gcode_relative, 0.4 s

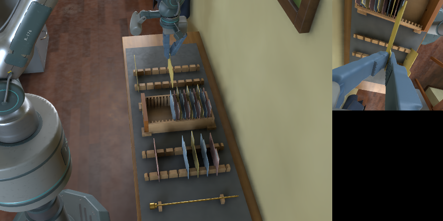R 602 150 192, -1 2 -100, -99 13 1, 1. Base. Camera 305 -898 1041, 18 66 -73, 97 -26 1

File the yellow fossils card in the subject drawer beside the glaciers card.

G91 G1 X-25.7 Y-78.6 Z4.9 A1.2 B-0.1 C0.0 S0.0
